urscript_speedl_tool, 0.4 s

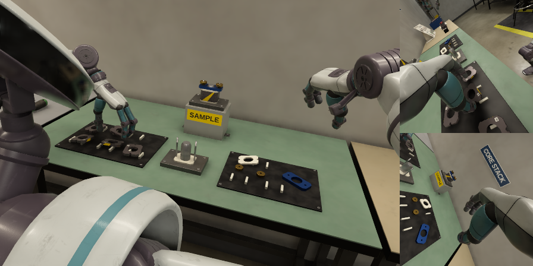R 354 269 738, 32 82 47, -41 -32 85, 68, tips 21 14 153, 34 102 155, 9 102 155. L -257 483 947, -1 100 -6, -94 1 33, 79, tips 21 -9 153, 30 -108 155, 6 -108 155. Base. Camera 1412, 4 44 90, 100 -9 0

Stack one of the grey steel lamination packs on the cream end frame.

speedl(in_tool([0.000, 0.000, 0.000, 0.00, 0.00, 0.00]), a=5) # right
rq_move(108) # right
set_thumb([0.000, 0.000, 0.000]) # right
set_index([0.000, 0.000, 0.000]) # right
set_middle([0.000, 0.000, 0.000]) # right
speedl(in_tool([-0.014, 0.012, 0.064, 0.07, 0.36, -0.02]), a=5) # left
rq_move(96) # left
set_thumb([0.000, 0.003, 0.000]) # left
set_index([0.000, 0.005, -0.003]) # left
set_middle([0.000, 0.006, 0.000]) # left
set_base([0.000, 0.000, 0.000])
